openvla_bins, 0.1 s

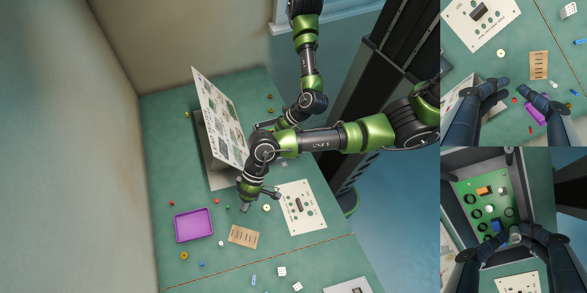R 260 -20 1010, 13 51 85, 99 -14 -7, 16, tips 0 -17 144, 12 17 146, -12 16 146. L 97 171 798, 10 52 85, -48 78 -42, 13, tips 0 16 145, 12 -15 146, -12 -15 146. Base. Camera 926, -9 -52 -85

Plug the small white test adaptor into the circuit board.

128 128 128 128 128 128 39 128 128 128 128 129 128 128 128 128 114 145 127 129 138 146 27 128 131 130 128 126 130 128 125 130 128 128 128
